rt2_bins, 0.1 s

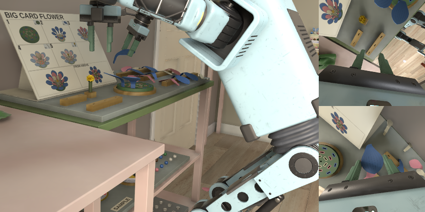R 568 -95 947, 39 15 -91, 77 -59 23, 62. L 414 290 991, 0 0 -100, -93 -38 1, 40. Base. Camera -219 1121 1085, 44 -86 -25, -88 -47 5

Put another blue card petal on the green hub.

0 121 132 130 122 132 141 117 128 128 128 128 128 128 162 128 128 128
